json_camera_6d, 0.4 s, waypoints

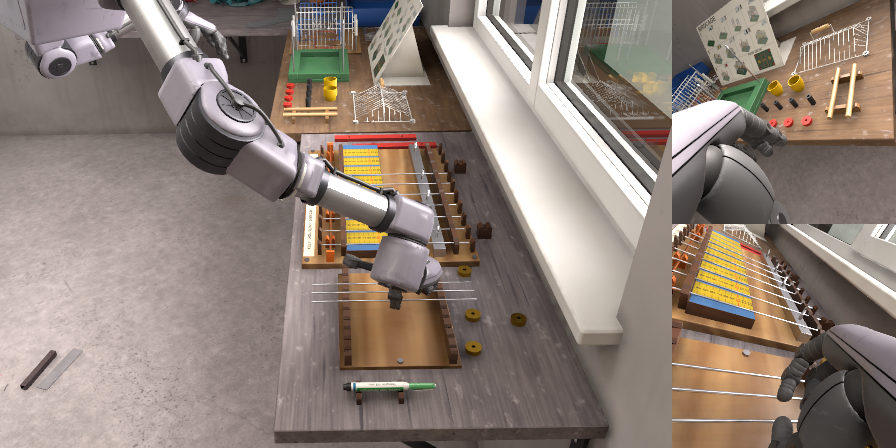R 117 129 1136, -6 70 71, 47 -61 64, 5, tips 15 32 108, 22 60 110, 5 44 74, -11 40 66, -27 38 59. L -364 -463 1778, 1 84 54, -76 35 -54, 96, tips 15 12 123, 26 -105 124, 5 -106 125, -16 -106 122, -40 -102 103. Base. Camera 743, -1 -85 -53
{"right": {"position": [0.117, 0.129, 1.136], "rotation": [-0.882, -0.369, 0.295, 0.469, -0.608, 0.641], "gripper": 0.005, "thumb": [0.015, 0.032, 0.108], "index": [0.022, 0.060, 0.110], "middle": [0.005, 0.044, 0.074], "ring": [-0.011, 0.040, 0.066], "little": [-0.027, 0.038, 0.059]}, "left": {"position": [-0.364, -0.463, 1.778], "rotation": [0.646, 0.402, -0.649, -0.763, 0.353, -0.541], "gripper": 0.096, "thumb": [0.015, 0.012, 0.123], "index": [0.026, -0.105, 0.124], "middle": [0.005, -0.106, 0.125], "ring": [-0.016, -0.106, 0.122], "little": [-0.040, -0.102, 0.103]}, "base": [0.000, 0.000, 0.000]}

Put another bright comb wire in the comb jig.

{"right": {"position": [0.117, 0.140, 1.144], "rotation": [-0.881, -0.368, 0.297, 0.470, -0.607, 0.641], "gripper": 0.005, "thumb": [0.015, 0.032, 0.108], "index": [0.022, 0.060, 0.110], "middle": [0.005, 0.043, 0.074], "ring": [-0.011, 0.041, 0.066], "little": [-0.027, 0.037, 0.059]}, "left": {"position": [-0.364, -0.463, 1.778], "rotation": [0.646, 0.402, -0.649, -0.764, 0.353, -0.540], "gripper": 0.096, "thumb": [0.015, 0.012, 0.123], "index": [0.026, -0.105, 0.124], "middle": [0.005, -0.106, 0.125], "ring": [-0.016, -0.106, 0.122], "little": [-0.040, -0.102, 0.103]}, "base": [0.000, 0.000, 0.000]}
